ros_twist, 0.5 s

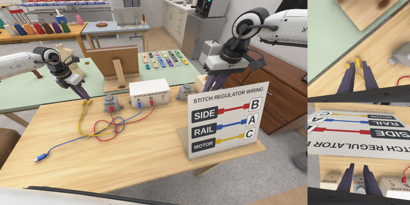R 530 -198 1014, 7 2 -100, -24 97 0, 28. L 548 446 898, 13 -3 -99, -22 -98 0, 22. Base. Head 6 48. Camera 148 8 1347, 66 7 -74, 11 -99 0

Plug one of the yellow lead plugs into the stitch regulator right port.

right_twist: {linear: {x: 0.000, y: 0.000, z: 0.000}, angular: {x: 0.00, y: 0.00, z: 0.00}}
right_gripper: {position: 0.028}
left_twist: {linear: {x: 0.001, y: 0.002, z: -0.017}, angular: {x: 0.00, y: 0.00, z: 0.06}}
left_gripper: {position: 0.022}
cmd_vel: {linear: {x: 0.000, y: 0.000}, angular: {z: 0.000}}
head: {pan: 0.00, tilt: 0.00}
